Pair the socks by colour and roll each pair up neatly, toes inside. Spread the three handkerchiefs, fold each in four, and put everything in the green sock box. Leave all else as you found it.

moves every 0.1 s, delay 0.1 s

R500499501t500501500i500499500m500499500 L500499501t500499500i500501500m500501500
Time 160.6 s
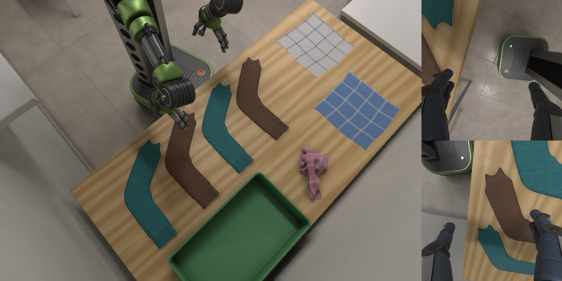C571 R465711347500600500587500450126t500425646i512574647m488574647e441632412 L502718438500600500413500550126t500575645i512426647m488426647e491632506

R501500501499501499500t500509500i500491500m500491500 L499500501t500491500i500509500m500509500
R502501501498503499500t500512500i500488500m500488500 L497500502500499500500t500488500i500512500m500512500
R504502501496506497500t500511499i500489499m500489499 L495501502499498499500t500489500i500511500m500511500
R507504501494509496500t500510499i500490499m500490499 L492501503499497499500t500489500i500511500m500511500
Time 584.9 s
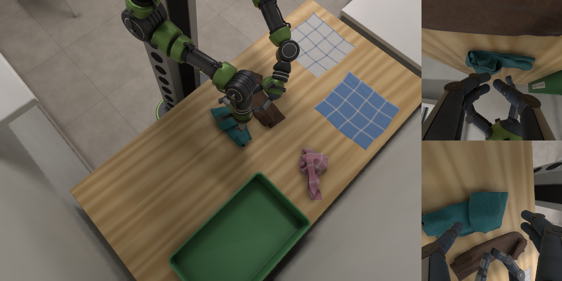C571 R522722356481592533454462580101t500440645i512558647m488559647e453647397 L540723364429559462547500412004t500511646i512490646m488490647e536650469

R486511513488502497500 L508497500
R486512512487503497500 L508498501
R488511510485503496500 L507498500
R492509506485502494500 L507499500
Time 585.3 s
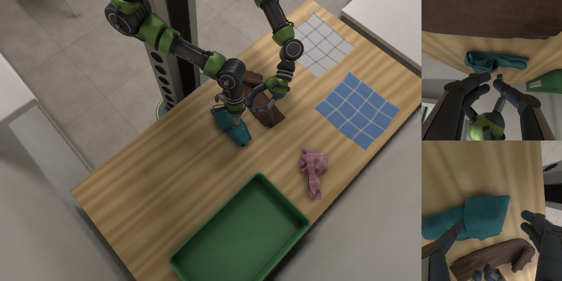C571 R518726359486597519455476586101t500440645i512558647m488559647e442644398 L543722364429558461548500412004t500511646i512490646m488490647e537650468

R498506504485501491500 L506499500
R506503502487501489500 L506500500
R512502501489501488500 L505500500
R511507501492501491500 L504500500
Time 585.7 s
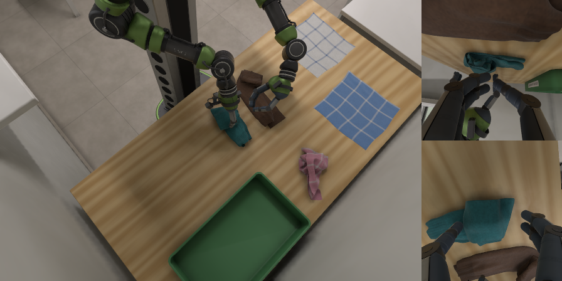C571 R517729360495600502455496589101t500440645i512558647m488559647e434641393 L546722364429559461548500412004t500511646i512490646m488490647e538650467

R507513502494501494500
R501518502496501497500 L502499500
R498519502497501499500
R497516502
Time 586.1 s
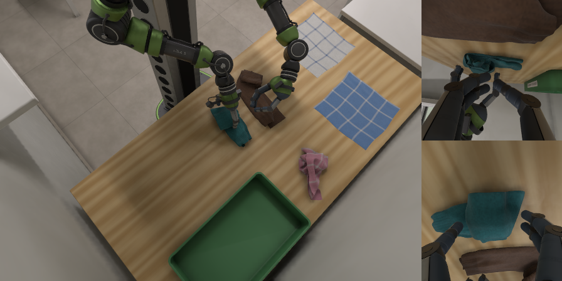C571 R520733360504600494457507590101t500440645i512558647m488559647e433641387 L547722363429559461548500412004t500511646i512490646m488490647e538650466

R498512502499501500500
R498507501
hold
hold
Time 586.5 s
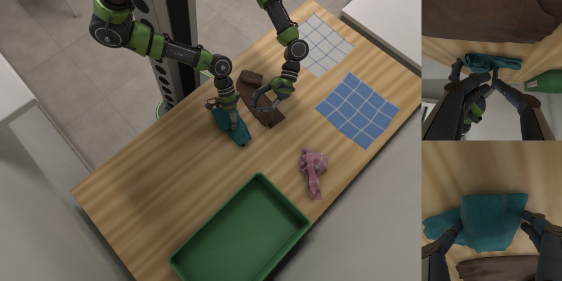C571 R519737361503600492457508590101t500440645i512558647m488559647e434642386 L547722363429559461548500412004t500511646i512490646m488490647e538650466

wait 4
R501499500
hold
hold
hold
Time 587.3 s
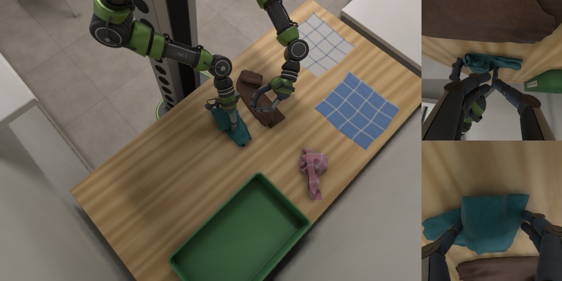C571 R520737360503600492458508590101t500440645i512558647m488559647e435642386 L547722363429559461548500412004t500511646i512490646m488490647e538650466

R499500501t500504500i500496500m500496500
R499500502t500512500i500488500m500488500
R498500503t500512500
Rt500512500i500488500m500488500
